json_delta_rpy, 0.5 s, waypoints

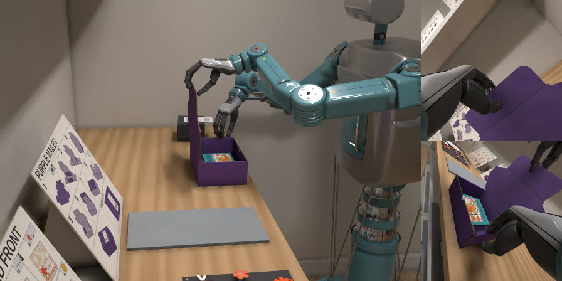R 530 -184 89, 15 14 -98, 73 66 21, 28, tips 15 25 124, 21 68 125, 4 68 125. L 655 -54 287, 58 0 -82, -82 0 -58, 26, tips 15 -26 125, 21 -67 125, 4 -67 125. Base. Camera 826 1451 627, -14 -94 -32, -99 14 2

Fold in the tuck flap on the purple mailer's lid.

{"right": {"position": {"x": -1.4, "y": 0.0, "z": -4.3}, "rotation": {"roll": 0.2, "pitch": -0.1, "yaw": 0.4}, "thumb": {"thumb_x": -0.2, "thumb_y": -1.2, "thumb_z": 0.0}, "index": {"index_x": 0.0, "index_y": -0.8, "index_z": 0.3}}, "left": {"position": {"x": -0.7, "y": -0.7, "z": -4.4}, "grip": 0.18, "thumb": {"thumb_x": 0.0, "thumb_y": -7.0, "thumb_z": 0.0}, "index": {"index_x": 0.0, "index_y": 5.0, "index_z": 0.0}, "middle": {"middle_x": 0.0, "middle_y": 4.0, "middle_z": 0.0}}, "base": {"forward": 0.3, "left": 0.2, "turn_left": 0.0}}
